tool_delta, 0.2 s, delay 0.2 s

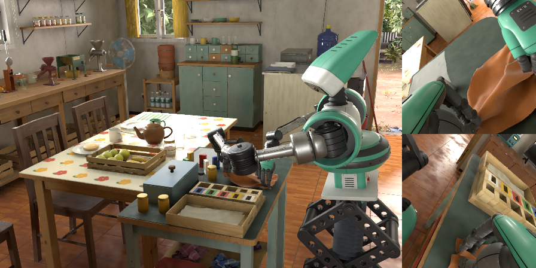R 284 777 1754, -1 100 1, -50 0 -87, 7, tips 15 37 125, 25 56 127, 6 61 126, -10 40 66, -22 39 59. L 104 715 1777, 1 100 0, -35 1 -93, 0, tips 14 -40 122, 24 -44 123, 5 -52 124, -10 -43 56, -22 -42 51. Base. Camera 1594, -1 29 96, 100 2 0

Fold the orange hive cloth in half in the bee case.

R500499502500500500493t500509499i499495498m500499500r500500500l500500500 L500500500t503484494i496506497m500509496r500500500l500500500 B500500500
